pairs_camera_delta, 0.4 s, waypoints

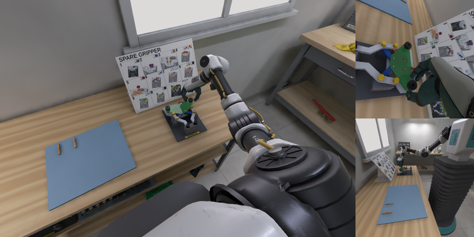R 69 -103 826, 0 60 80, -100 -7 5, 31, tips 15 24 124, 23 70 126, 6 69 125, -10 40 66, -22 39 60. Base. Head -31 53. Camera 1493, 0 -59 -80

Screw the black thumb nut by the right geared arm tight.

position x=-2 y=+0 z=+2 rotation rx=-0.3 ry=-15.8 rz=-20.9 grip=-12 thumb thumb_x=-1 thumb_y=+3 thumb_z=+0 index index_x=+0 index_y=-11 index_z=+0 middle middle_x=+0 middle_y=-8 middle_z=+0 ring ring_x=+0 ring_y=+0 ring_z=+0 little little_x=+0 little_y=+0 little_z=+0 | base forward=+0 left=+0 turn_left=+0.0 | head pan=+0.1 tilt=+0.0
